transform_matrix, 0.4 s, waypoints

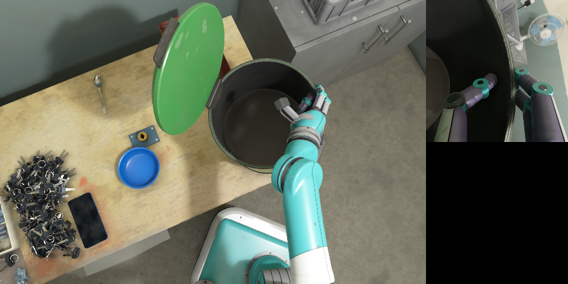R 501 118 366, 89 1 -45, 41 -46 79, 0, tips 0 -7 121, 10 13 124, -10 3 122. Camera 198 233 1041, 18 8 -98, 37 -93 0
matrix: 0.199 0.408 0.891 0.501 0.888 -0.460 0.012 0.118 0.414 0.789 -0.453 0.366; gripper: 0.000; thumb: 0.000 -0.007 0.121; index: 0.010 0.013 0.124; middle: -0.010 0.003 0.122

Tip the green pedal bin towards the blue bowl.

matrix: 0.259 0.298 0.919 0.457 0.891 -0.441 -0.108 0.145 0.373 0.847 -0.380 0.389; thumb: 0.000 0.016 0.107; index: 0.010 -0.008 0.113; middle: -0.010 -0.013 0.112
